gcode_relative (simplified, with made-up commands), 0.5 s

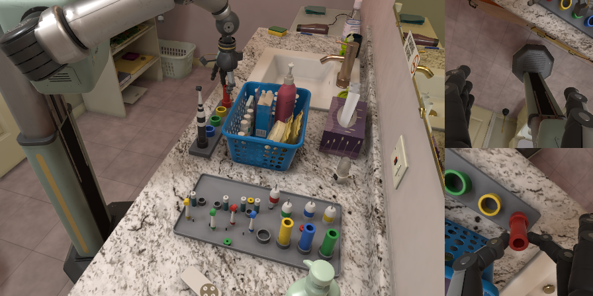R 512 108 101, -1 2 -100, -30 95 2, 19, tips 0 -20 144, 23 87 142, 0 17 145, -23 87 142. L 301 207 345, 0 0 -100, 0 -100 0, 126, tips 0 76 145, 23 -74 147, 0 -74 147, -23 -74 147. Base. Camera 432 -914 670, 5 76 -64, 100 -6 0

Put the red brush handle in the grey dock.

T1 G91 G1 X-0.2 Y-1.5 Z-0.2 A0.0 B0.0 C0.0 S21.4
T1 M100 (thumb) 0.0 -15.3 5.5
T1 M100 (middle) 0.0 22.7 9.2
